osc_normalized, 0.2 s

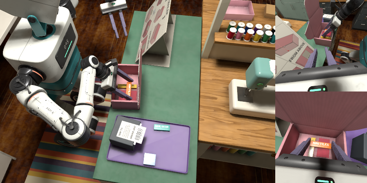R 445 -70 51, 61 8 -79, 13 -99 0, 93. L 357 178 162, 38 -67 -64, -87 -49 0, 34. Base. Camera 608 -613 1016, -11 48 -87, 98 18 -2

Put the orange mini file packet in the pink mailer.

[-0.001, -0.002, -0.090, 0.000, 0.000, 0.000, -0.29, 0.000, 0.000, 0.000, 0.000, 0.000, 0.000, 0.47, 0.000, 0.000, 0.000]
